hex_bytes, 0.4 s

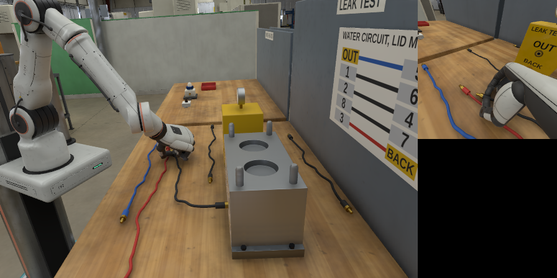R -158 462 967, -21 88 43, 91 1 42, 1, tips 24 47 155, 26 75 158, 9 63 90, -14 59 80, -31 59 73. Base. Camera 464, -2 38 92, 100 6 0

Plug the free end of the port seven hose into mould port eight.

8C97DE5157C1805925FFF7EA78B8627E5860871800800800800800800800800800800800800
